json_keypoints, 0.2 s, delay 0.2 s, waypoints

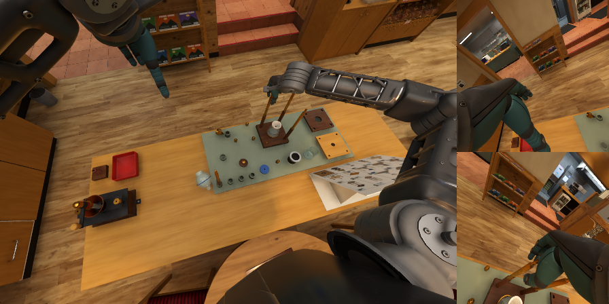R 523 -442 271, -2 -5 -100, 88 -48 0, 30, tips 15 24 125, 24 69 126, 6 70 125, -10 40 66. L 531 -39 563, 0 0 -100, -100 0 0, 96, tips 15 12 123, 21 -106 124, 4 -106 125, -13 -107 122. Head -31 67. Camera 210 -30 797, 33 -20 -92, -52 -86 0
{"right": {"points": [526.3, -436.1, 391.0, 501.3, -430.2, 271.1, 545.4, -454.3, 271.2], "thumb": [15.2, 24.2, 124.5], "index": [23.8, 69.3, 125.6], "middle": [5.8, 69.6, 125.4], "ring": [-10.0, 40.3, 66.0]}, "left": {"points": [531.1, -38.7, 683.5, 473.0, -38.8, 563.5, 589.0, -38.7, 563.4], "thumb": [15.1, 12.0, 123.1], "index": [21.1, -105.7, 124.2], "middle": [4.0, -106.2, 125.3], "ring": [-12.5, -106.9, 121.6]}, "head": [-0.542, 1.171]}

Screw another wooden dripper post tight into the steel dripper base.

{"right": {"points": [536.4, -409.0, 393.3, 500.7, -432.7, 278.4, 548.2, -450.9, 278.6], "thumb": [15.2, 24.4, 124.5], "middle": [5.8, 69.4, 125.3], "ring": [-10.0, 40.3, 66.2]}, "left": {"points": [531.2, -39.0, 683.7, 473.2, -39.4, 563.7, 589.2, -38.5, 563.7]}}
